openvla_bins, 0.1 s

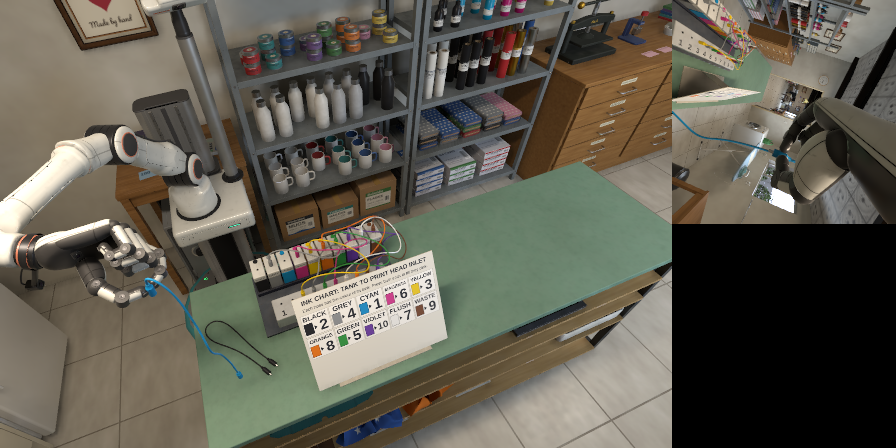R -340 121 694, 79 60 -13, 56 -63 54, 0, tips 25 52 155, 28 78 158, 9 64 89, -14 61 79, -32 59 72. Base. Camera 1960, -7 -68 -73

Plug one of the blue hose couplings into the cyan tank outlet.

129 131 133 128 127 127 0 128 128 128 128 128 128 128 128 128 128 128 128 128 128 128 128 128 128
